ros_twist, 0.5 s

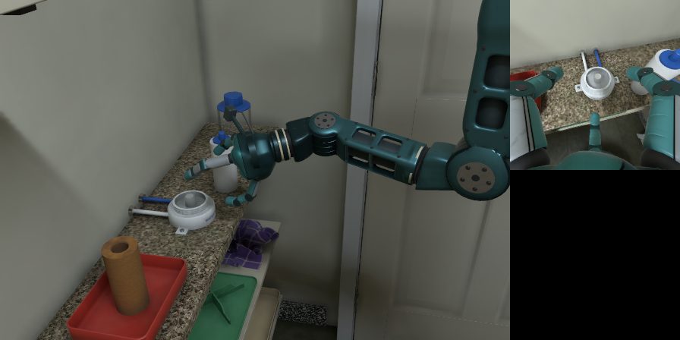R 539 47 128, 82 2 -57, -26 -87 -42, 107, tips 0 -62 152, 54 31 153, -53 31 153. Base. Camera 60 717 608, 43 -75 -50, -88 -47 -5

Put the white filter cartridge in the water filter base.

twist: {linear: {x: 0.002, y: -0.205, z: -0.001}, angular: {x: 0.00, y: 0.03, z: -0.32}}
gripper: {position: 0.107}
thumb: {thumb_x: 0.000, thumb_y: 0.000, thumb_z: 0.000}
index: {index_x: 0.000, index_y: 0.000, index_z: 0.000}
middle: {middle_x: 0.000, middle_y: 0.000, middle_z: 0.000}
cmd_vel: {linear: {x: 0.000, y: 0.000}, angular: {z: 0.000}}
